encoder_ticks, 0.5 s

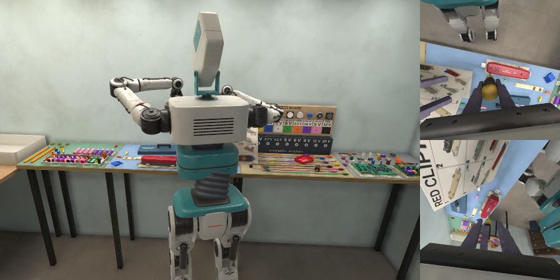R joints 73 45 -58 118 -77 72 -19, 390 -18 254, 0 68 -73, -100 0 0, 44. L joints 111 31 -95 108 109 -90 -99, 396 94 230, 0 0 -100, -7 100 0, 35. Torso joints 380. Base. Camera -1049 264 712, 91 -23 -35, -24 -97 2
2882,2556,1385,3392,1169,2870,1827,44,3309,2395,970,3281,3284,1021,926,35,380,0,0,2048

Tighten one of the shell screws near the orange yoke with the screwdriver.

2880,2557,1384,3392,1168,2869,1826,44,3352,2399,921,3287,3312,1056,1414,1,381,0,0,2048
